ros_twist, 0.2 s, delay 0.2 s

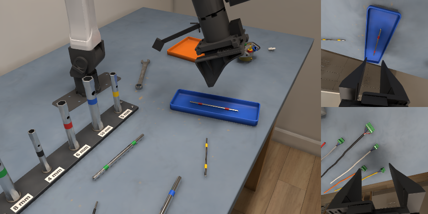R 398 -294 117, -2 1 -100, 2 100 1, 75. L 372 416 88, 37 10 -92, -27 96 -1, 40. Camera 618 -97 428, -49 63 -60, 80 60 -3

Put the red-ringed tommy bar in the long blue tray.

finished: true
